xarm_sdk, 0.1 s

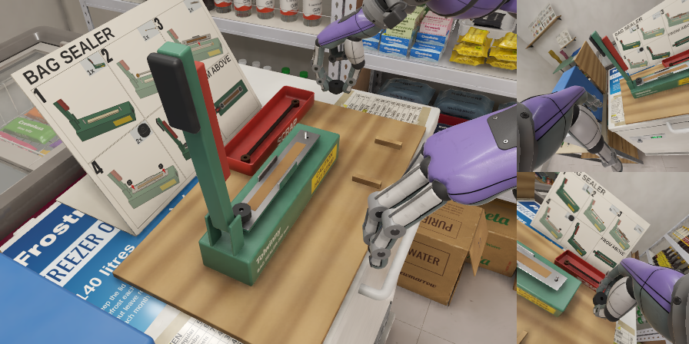R 571 -355 142, 0 1 -100, 93 -37 0, 20, tips 15 28 124, 24 63 126, 6 63 125, -10 41 57. L 482 105 274, 0 0 -100, -100 0 0, 96, tips 15 12 123, 21 -106 124, 4 -106 125, -13 -107 122. Camera 587 360 556, 14 -74 -66, -99 -14 -6
right.set_servo_cartesian([571.1, -354.9, 141.6, -180.0, -0.5, 68.1])
right.set_gripper_position(179)
right.move_thumb(14.6, 27.7, 124.4)
right.move_index(23.6, 63.2, 125.8)
right.move_middle(6.5, 62.5, 124.8)
right.move_ring(-9.9, 41.5, 56.9)
left.set_servo_cartesian([481.7, 104.8, 273.7, 180.0, 0.0, -89.9])
left.set_gripper_position(850)
left.move_thumb(15.0, 12.0, 123.1)
left.move_index(21.1, -105.7, 124.2)
left.move_middle(4.0, -106.2, 125.3)
left.move_ring(-12.5, -106.9, 121.5)

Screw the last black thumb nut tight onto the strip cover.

right.set_servo_cartesian([595.0, -310.2, 141.6, -180.2, -0.5, 68.0])
right.set_gripper_position(44)
right.move_thumb(16.6, 37.7, 121.4)
right.move_index(22.6, 57.0, 123.9)
right.move_middle(6.3, 59.8, 124.2)
right.move_ring(-9.9, 41.7, 56.3)
left.set_servo_cartesian([481.8, 105.0, 273.5, 180.0, 0.0, -89.9])
